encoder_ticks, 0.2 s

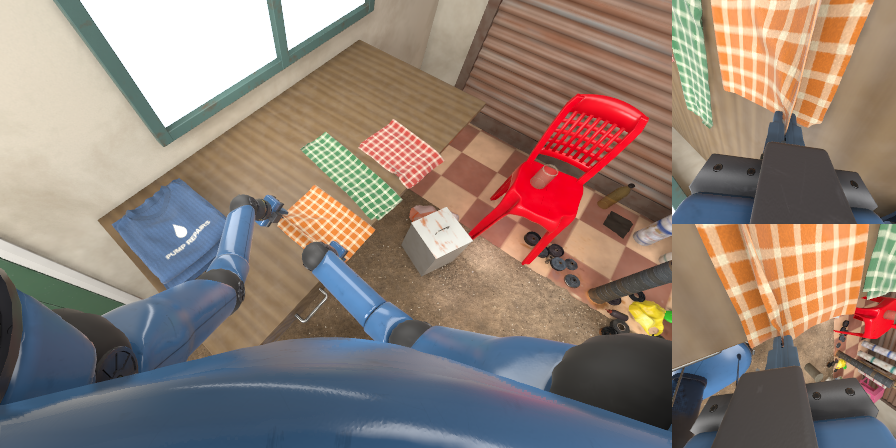R joints -43 11 65 -26 -75 -1, 450 5 840, 33 -27 -91, 70 -57 42, 2. L joints 9 20 50 29 -50 -153, 616 215 841, 43 -31 -85, -65 55 -53, 6. Torso joints 837. Base. Camera 95 3 1744, 47 2 -88, 4 -100 0
1554,2177,2787,1753,1199,2040,2,2148,2276,2618,2377,1480,308,6,837,0,0,2048

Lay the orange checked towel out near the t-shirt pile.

1527,2182,2754,1742,1213,2080,2,2168,2273,2596,2399,1484,267,0,837,0,0,2048
